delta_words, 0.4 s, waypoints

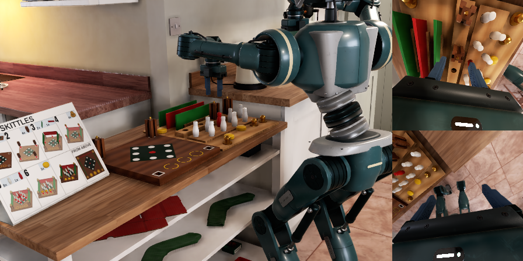R 403 246 1892, 0 100 0, 89 0 46, 110. L 59 421 1879, 0 100 0, 74 0 -68, 53. Base. Camera 1295, -1 30 95, 100 4 0

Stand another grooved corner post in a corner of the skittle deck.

L down 68 tipaway 0 B500500500
